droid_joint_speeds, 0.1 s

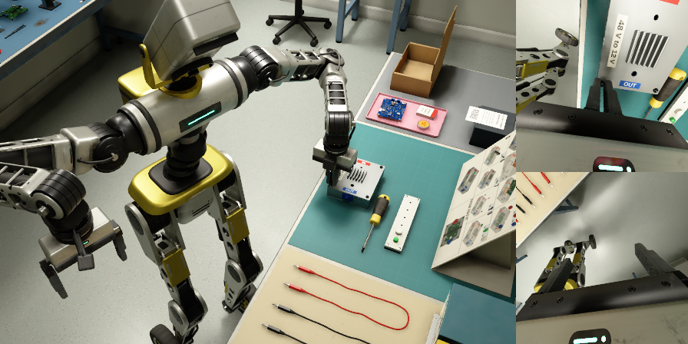R joints 10 111 13 112 119 -103 25, 310 -394 1199, 0 0 -100, 0 -100 0, 110. L joints -12 67 -3 137 63 -96 154, 265 311 914, 0 1 -100, 94 34 0, 8. Torso joints 468. Base. Camera 936 -515 2005, -54 45 -71, 65 76 -2

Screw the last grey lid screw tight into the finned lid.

[-0.01, 0.00, 0.00, 0.00, 0.00, 0.00, 0.00, 0.00, -0.01, -0.03, -0.05, -0.03, -0.06, 0.03, -0.02, 1.00, 0.000, 0.000, 0.000, 0.00]
